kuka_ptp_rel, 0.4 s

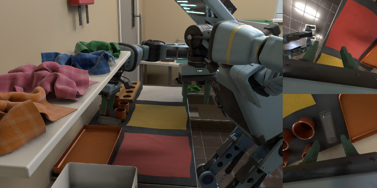R joints 124 -3 -92 54 -94 86 -95, 630 38 71, 20 0 -98, 46 88 9, 57. L joints -7 114 63 131 120 -95 -34, 345 292 188, 0 1 -100, 100 -9 0, 59. Torso joints 387. Base. Camera 645 1041 498, -15 -93 -34, -99 16 -1

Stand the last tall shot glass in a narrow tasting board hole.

R: PTP_REL {A1 -2.05, A2 -0.76, A3 -0.97, A4 -2.09, A5 -0.97, A6 -1.83, A7 -0.42}
